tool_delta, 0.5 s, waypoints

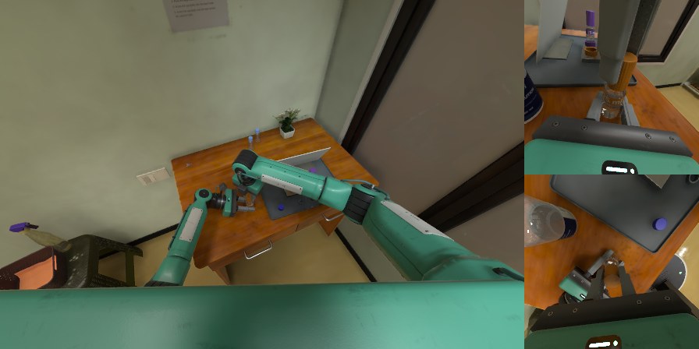R -52 681 419, 1 100 1, 86 0 -51, 27. L -46 753 417, 94 33 5, 5 1 -100, 30. Base. Head -1 52. Camera 776, 0 79 62, 100 0 0

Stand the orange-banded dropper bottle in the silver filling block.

R497501499498499605494 L500499500500500500494 B500500500
